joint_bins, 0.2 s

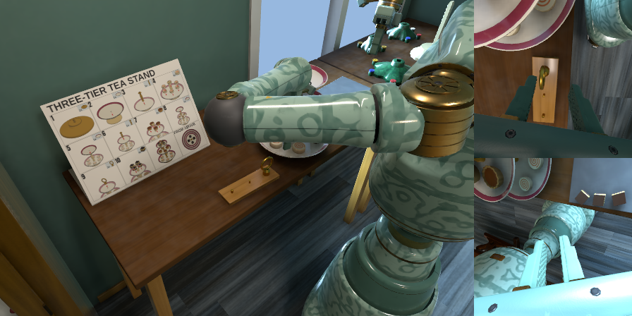R joints 104 84 -93 127 144 -96 62, 328 -287 294, -8 42 -91, 15 -89 -42, 18. L joints 86 34 -98 118 103 -96 2, 386 107 153, 5 -3 -100, -92 39 -6, 42. Torso joints 375. Base. Camera 4 751 752, 48 -56 -67, -76 -65 0

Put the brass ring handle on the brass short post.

128 128 128 128 128 128 128 43 119 129 126 103 128 134 126 98 128 128 128 128
